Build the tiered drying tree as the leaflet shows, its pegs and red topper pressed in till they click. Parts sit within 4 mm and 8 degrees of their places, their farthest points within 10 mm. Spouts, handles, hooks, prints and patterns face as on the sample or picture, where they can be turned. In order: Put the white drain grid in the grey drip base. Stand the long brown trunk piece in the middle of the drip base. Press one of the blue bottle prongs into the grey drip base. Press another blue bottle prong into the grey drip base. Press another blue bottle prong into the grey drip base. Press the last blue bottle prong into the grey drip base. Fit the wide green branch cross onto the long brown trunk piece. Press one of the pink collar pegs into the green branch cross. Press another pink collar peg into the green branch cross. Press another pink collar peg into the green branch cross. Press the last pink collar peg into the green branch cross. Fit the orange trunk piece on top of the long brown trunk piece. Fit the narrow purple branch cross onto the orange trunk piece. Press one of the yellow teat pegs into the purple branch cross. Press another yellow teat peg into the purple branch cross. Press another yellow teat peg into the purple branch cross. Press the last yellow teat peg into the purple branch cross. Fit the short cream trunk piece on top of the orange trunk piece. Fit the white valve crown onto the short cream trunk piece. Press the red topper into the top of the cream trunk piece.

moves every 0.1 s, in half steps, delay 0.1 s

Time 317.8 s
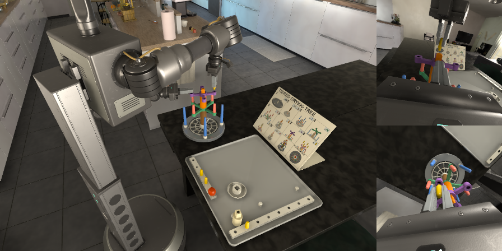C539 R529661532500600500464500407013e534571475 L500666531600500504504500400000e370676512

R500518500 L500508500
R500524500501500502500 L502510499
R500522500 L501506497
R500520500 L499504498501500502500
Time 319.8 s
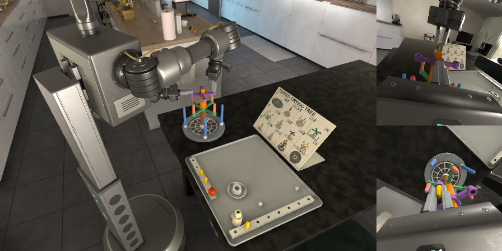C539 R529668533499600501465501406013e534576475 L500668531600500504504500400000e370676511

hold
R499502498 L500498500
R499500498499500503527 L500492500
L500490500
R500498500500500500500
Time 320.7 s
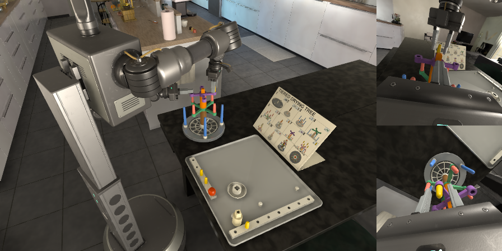C539 R529668532499600501466500406040e534576475 L500666531600500504504500400000e370676511

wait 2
R497478499 L478500498
R498454496 L454502498
R496422491e504438488 L429510497
R492408480500498500500e504416479 L420518496
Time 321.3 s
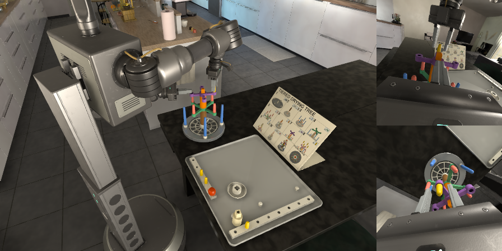C539 R530663532498600501466500406040e535571474 L495667531600501504504500400000e363675511

R491410463e514416462 L420530496
R488432446500498500500e523438451 L429540497
R485460428498496501500 L454544498
R483484418e533470439 L482546499
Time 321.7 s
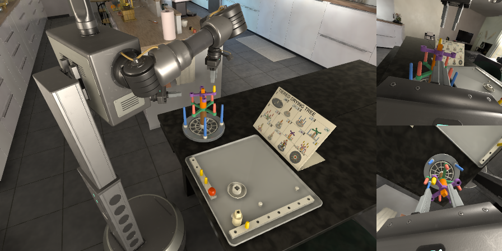C539 R527647525499600501467501406040e538558465 L480672530600500504504500400000e350673509

R480512404498496501500e535480433 L524536501499502498500
R476532395500496500500e537494433 L557526502
R474546390500494500500 L580512504
R475556393500494500500 L583508502
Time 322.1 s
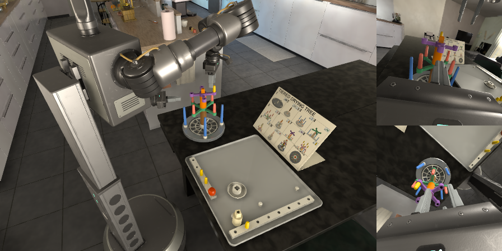C539 R523650507499600501469501405040e545556453 L486679530600499503503500400000e358674510

R476566395498494501500 L576502501
R476570400498494501500e533558449 L561500501
R474572402 L536500502
R475572404500496500500
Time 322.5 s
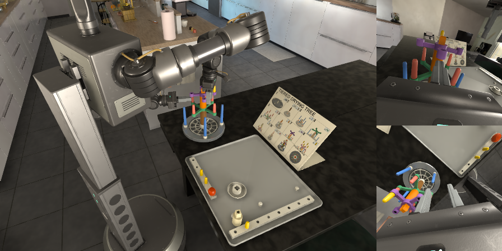C539 R519660490499600501473500404040e550563445 L498679530600499503503500400000e368675511

R475572404500496500500
R477572403500494500500
R477574403
R477576403499496498500
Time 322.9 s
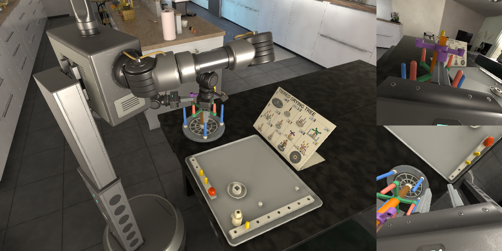C539 R514674471499600501476500403040e555575436 L500679531600500503503500400000e370676511

R477578403499496498500
R476578406500494500500
R478582410e498592416
R480586415500496500500e492592412
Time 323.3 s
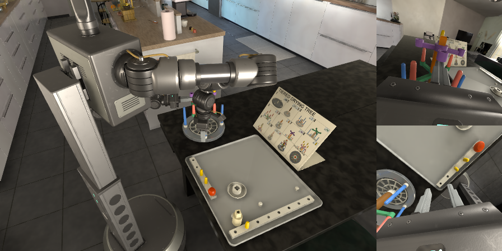C539 R510689454500600501478500402040e557590425 L500679531600500503503500400000e370676511

R482590425500496500500e482588416
R486592436
R491580458500498500500
R495562478
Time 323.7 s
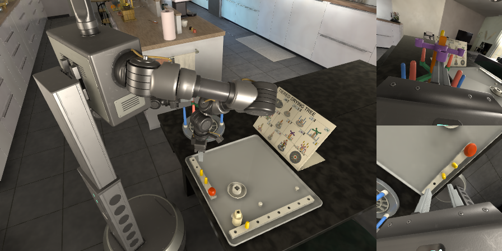C539 R506708438499600500481500402040e553610407 L500679531600500503503500400000e370675511

R498534494
hold
hold
hold
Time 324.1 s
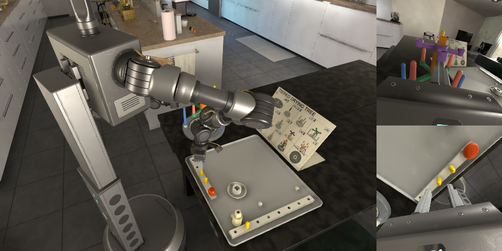C539 R506714436500600500481500402040e552613405 L500679531600500503503500400000e370675511

hold
R498522501
R498544501499500498500
R498564501
R500564500
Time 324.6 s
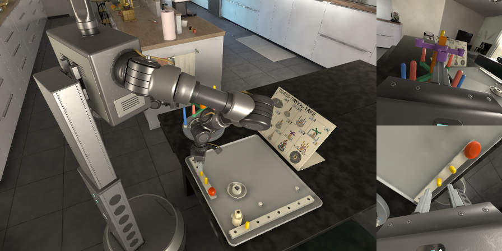C539 R506718436500600500481500402040e551615405 L500679531600500503503500400000e370675511

R499556498e487530501
R499540498
R500522500
hold
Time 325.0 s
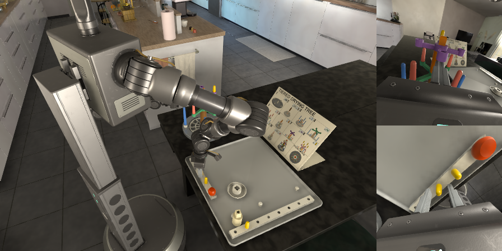C539 R506728436500600500481500402040e548621405 L500679531600500503503500400000e370675511

hold
R500500500500500500460
hold
hold
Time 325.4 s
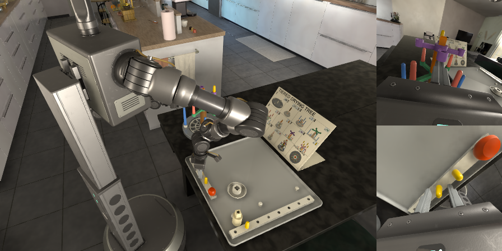C539 R506729436500600500481500402030e548622405 L500679531600500503503500400000e370675511

hold
hold
hold
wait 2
R500476500
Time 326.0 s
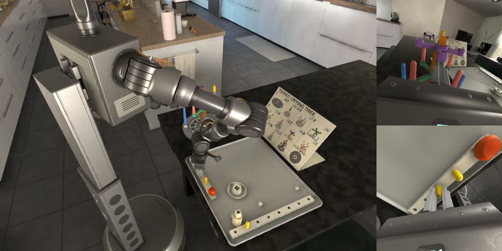C539 R506729436500600500481500402013e548622405 L500679531600500503503500400000e370675511

R500450504
R499418518
R495404535e525446550
R493396557
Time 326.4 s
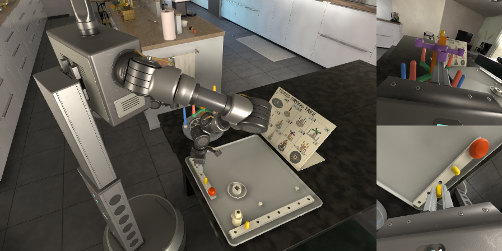C539 R506719438500600501481501402013e550618406 L500679531600500503503500400000e370675511

R494400574
R493408587
R492416594
R490422600
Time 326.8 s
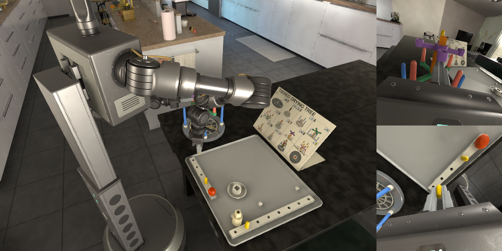C539 R504699454500600500481500402013e554604428 L500679531600500503503500400000e370675511

R488426602e489430609
R489430604e482430598
R491432608e477432590
R490434610e475438580
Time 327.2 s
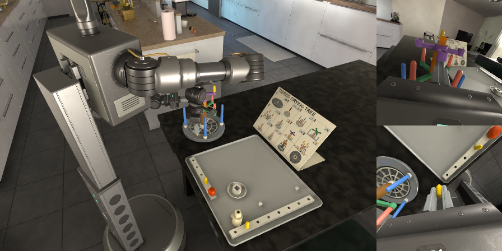C539 R503687471500600500481500402013e552594444 L500679531600500503503500400000e370675511

R488438611e471440575
R490440610e464430574 Le500500500
R490438612e455420575
R490438612e456430566
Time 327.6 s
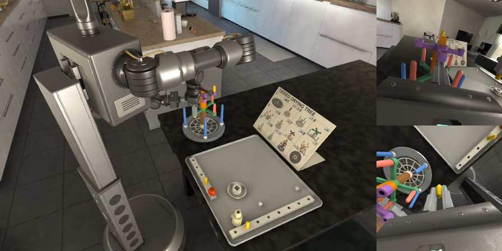C539 R501675492500600500481500402013e546582459 L500679531600500503503500400000e370676511

R488438611e454444560
R488440611501500502500e450456558
R490444610e448460556
R491456608e447472555
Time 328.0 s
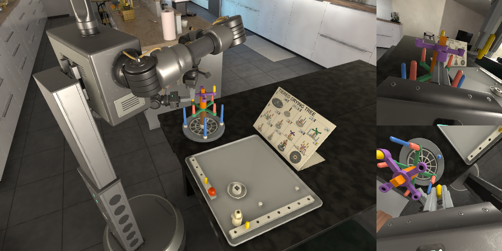C539 R499662516500600499481499402013e534568474 L500679531600500503503500400000e370675511

R492470596e446484553
R494496570e459500541
R497516540
R500522515
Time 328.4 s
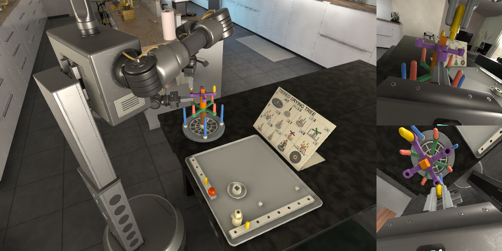C539 R497659530500600499481499402013e527566481 L500679531600500503503500400000e370675511

hold
hold
hold
hold
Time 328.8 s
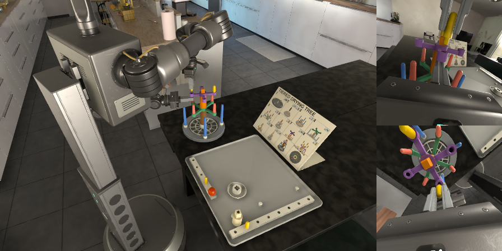C539 R498661531500600500481500402013e526568482 L500679531600500503503500400000e370675511

R497508499 L500496500
R497516499501500502500 L499492498
R499524498 L501490497501500502500
R500524500 L499492498
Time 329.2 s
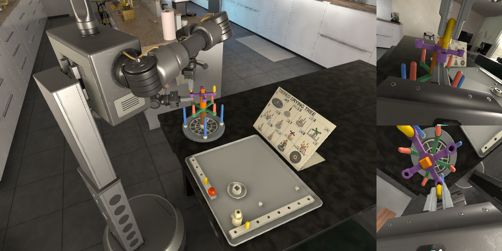C539 R497664531499600500481500402013e526570482 L500678531600500503503500400000e369675511

R500520500 L500494500500500500500
R498518501 L500494500
R500518500 L500492500500500496500
R499522498 L500488500
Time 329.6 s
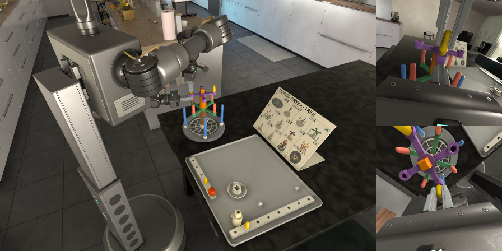C539 R497667531499600500481500402013e526572483 L500677531600500503503500400000e369675511

R499526498 L500486500501500493500
R499530498 L502480499
R501532497 L502476499501500491500
R501538497 L502472499501500491500
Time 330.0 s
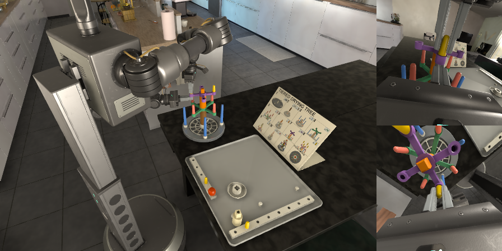C539 R497668531499600501481500402013e526574483 L499678531600499503503500400000e369675511

R503538497
hold
R505526496500502500500 L504478498500502496500
R506514498 L502484499501502497500
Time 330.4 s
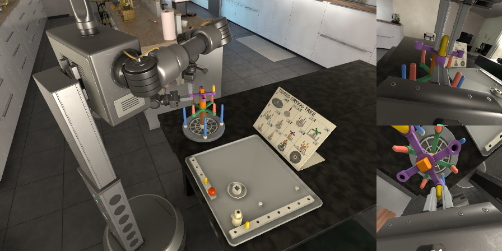C539 R497669531498600501481500402013e526574483 L499678531600499504504500400000e369675511

R504506498 L503490501502502499500
R504502498499502498500 L502494499500502500500
R501502497 L500498500500502500500
hold
